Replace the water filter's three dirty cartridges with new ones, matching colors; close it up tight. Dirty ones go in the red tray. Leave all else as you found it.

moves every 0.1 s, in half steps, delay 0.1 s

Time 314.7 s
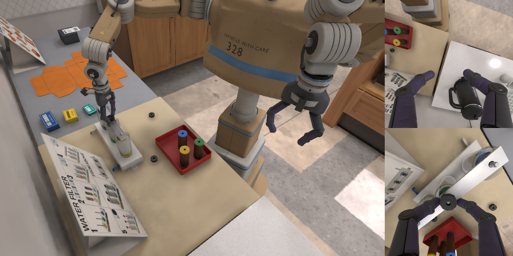C546 R421676428501600500507500600028t500477646i500522646e441579473 L563604344501600500583500444054t500535646i500465647e613533366

R504496502500546500500t500512496i500483494
R504496502501588502500t500516494i500477491
R503496500501606502500i500479491
R504496502500610500500t500516494i500477491
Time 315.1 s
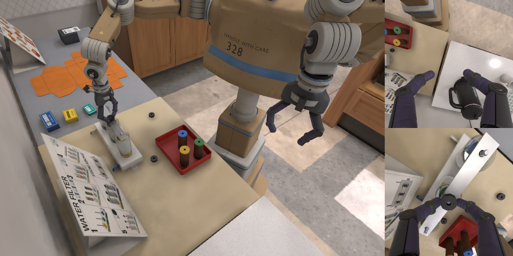C546 R421676428500600500546500589024t500479645i500520646e441580473 L563604344501600500583500444054t500535646i500465647e613533366

R503496503498610501500
R503496503500608500500
R504496502500610500500
R504496502500612500500e502508493
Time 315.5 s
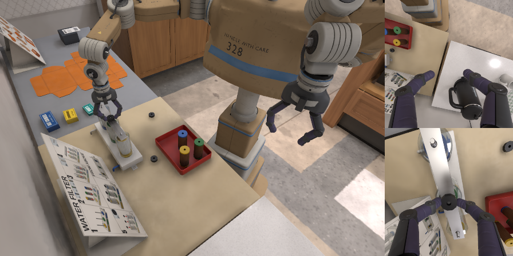C546 R421676428500600500596500527024t500479645i500520646e440584474 L563604344501600500583500444054t500535646i500465647e613533366

R503496503500612500500e501496489
R503496503500608500500
R504496502500610500500e502500490
R504496502500612500500
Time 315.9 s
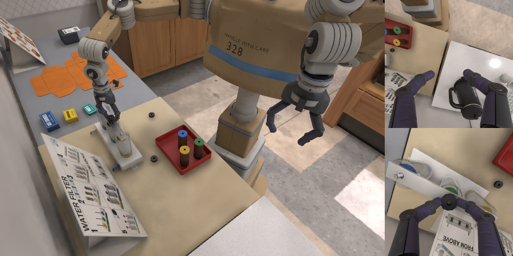C546 R421676428500600500584500446024t500480645i500520646e440585474 L563604344501600500583500444054t500535646i500465647e613533366

R504496502500612500500e502500490
R503496503500612500500e502498490
R503496503500608500500
R504496502500612500500e504500492
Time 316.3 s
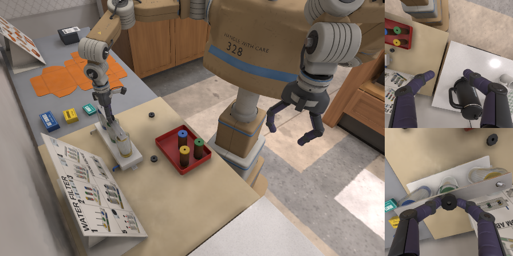C546 R421676428500600500507500400024t500480645i500520646e440585474 L563604344501600500583500444054t500535646i500465647e613533366

R504496502500612500500
R503496503500608500500e504498492
R503496503500612500500
R504496502500610500500e504498492
